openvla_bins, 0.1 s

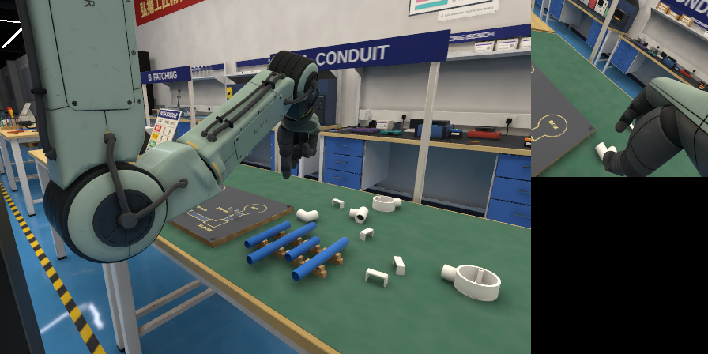R 61 -25 711, -5 87 48, 38 -43 82, 20, tips 20 28 149, 20 82 150, 8 52 90, -13 49 79. Camera 337, -1 -96 -27

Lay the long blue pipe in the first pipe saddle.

135 134 122 123 111 116 46 128 131 128 128 128 128 128 128 129 128 128 128
